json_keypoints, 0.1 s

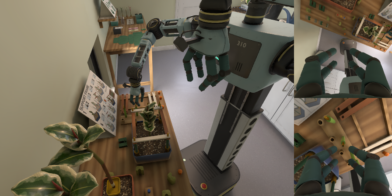R 419 -340 150, 0 0 -100, -77 -64 0, 26, tips 19 -21 131, 19 21 131, -19 21 131, -19 -21 131. L 404 138 594, 0 0 -100, 0 -100 0, 30, tips 19 23 131, 19 -23 131, -19 -23 131, -19 23 131. Base. Camera 676 389 834, -31 -69 -65, -89 45 -6
{"right": {"points": [419.2, -340.7, 270.1, 437.1, -325.7, 150.2, 401.8, -355.0, 150.1], "thumb": [18.7, -21.1, 131.3], "index": [18.6, 21.0, 131.5], "middle": [-18.6, 21.4, 131.3], "ring": [-18.6, -21.0, 130.9]}, "left": {"points": [403.9, 137.5, 714.5, 403.8, 112.7, 594.4, 403.8, 162.7, 594.5], "thumb": [18.6, 23.1, 131.0], "index": [18.6, -23.1, 131.4], "middle": [-18.6, -23.1, 131.4], "ring": [-18.6, 23.1, 131.4]}, "base": [0.0, 0.0, 0.000]}

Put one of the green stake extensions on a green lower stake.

{"right": {"points": [419.1, -339.3, 232.4, 436.9, -324.4, 112.4, 401.9, -353.5, 112.3], "index": [18.6, 20.9, 131.5], "middle": [-18.6, 21.3, 131.4], "ring": [-18.6, -21.1, 130.8]}, "left": {"points": [403.9, 137.3, 714.5, 403.8, 112.6, 594.4, 403.8, 162.4, 594.5], "thumb": [18.6, 23.1, 130.3], "index": [18.6, -22.8, 131.5], "middle": [-18.6, -22.9, 131.5], "ring": [-18.6, 22.9, 131.5]}}
